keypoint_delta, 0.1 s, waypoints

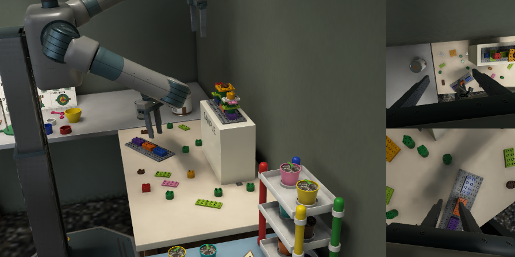R -213 839 1836, 9 99 -6, -57 0 -82, 48. L 6 409 1968, 0 100 0, 28 0 -96, 128. Base. Camera 911, -2 41 91, 100 5 0

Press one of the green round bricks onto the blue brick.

R574503467516495501542495486 L499500500501500501501500501 B500500500
